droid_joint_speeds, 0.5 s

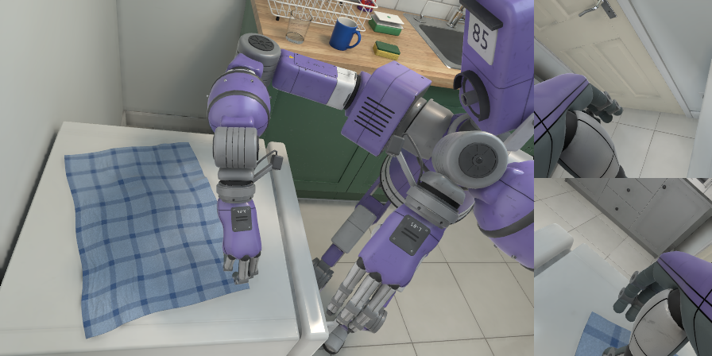R joints -48 116 82 103 105 -55 -19, 537 -217 907, -1 -1 -100, 60 80 -1, 37, tips 15 20 124, 24 73 125, 6 73 125, -10 40 67. L joints 143 17 -80 97 -106 97 -102, 531 -34 1069, 0 0 -100, -100 0 0, 96, tips 15 12 123, 21 -106 124, 4 -106 125, -13 -107 122. Torso joints 319. Camera 872 -68 1510, -64 -29 -71, -59 77 23

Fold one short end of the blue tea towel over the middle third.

[-0.05, 0.02, -0.02, -0.03, 0.00, 0.06, -0.04, 0.61, 0.000, 0.000, 0.000, 0.000, 0.000, 0.000, 0.000, 0.000, 0.000, 0.000, 0.000, 0.000, 0.00, 0.00, 0.00, 0.00, 0.00, 0.00, 0.00, 0.00, 0.000, 0.000, 0.000, 0.000, 0.000, 0.000, 0.000, 0.000, 0.000, 0.000, 0.000, 0.000, 0.000]
